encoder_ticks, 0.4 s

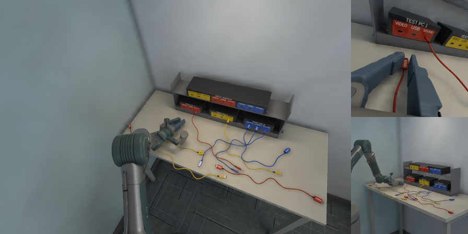R joints -25 50 100 -127 50 -24, 763 174 32, 91 -25 -33, -27 -96 -1, 14. Torso joints 26. Base. Camera 139 -175 945, 54 34 -77, 38 -91 -13
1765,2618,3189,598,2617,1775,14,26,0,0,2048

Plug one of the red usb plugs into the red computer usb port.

1834,2574,3188,442,2525,1804,0,26,0,0,2048
